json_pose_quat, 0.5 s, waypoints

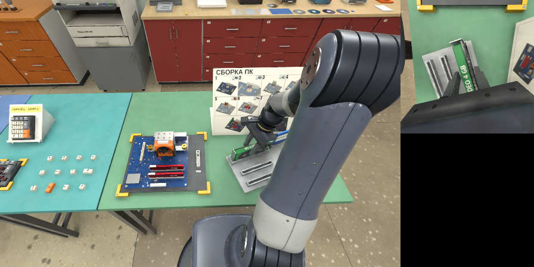R 419 -47 79, -9 24 -97, 94 35 0, 36. Base. Head 0 52. Camera 16 153 688, 62 0 -79, 0 -100 0
{"arm": {"position": [0.419, -0.047, 0.079], "rotation": [0.107, -0.564, -0.816, -0.072], "gripper": 0.036}, "base": [0.000, 0.000, 0.000], "head": [-0.002, 0.907]}

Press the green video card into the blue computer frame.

{"arm": {"position": [0.419, -0.047, 0.070], "rotation": [0.106, -0.561, -0.818, -0.072], "gripper": 0.000}}
